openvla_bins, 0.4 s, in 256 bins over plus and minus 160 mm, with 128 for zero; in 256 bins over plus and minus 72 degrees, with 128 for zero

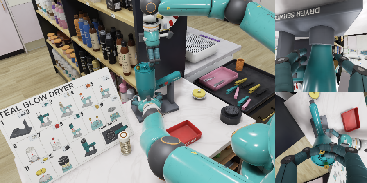R 58 -114 953, 6 79 61, 18 59 -79, 3, tips 0 -11 130, 12 4 127, -12 14 131. L 39 26 1040, -6 -29 96, -99 11 -3, 74, tips 0 46 145, 12 -45 146, -12 -46 147. Base. Camera 735, -8 -79 -60

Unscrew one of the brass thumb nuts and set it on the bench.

125 127 130 122 56 73 0 128 125 130 128 130 130 128 131 130 128 128 128 128 128 128 151 128 128 128 128 128 128 128 128 128 128 128 128
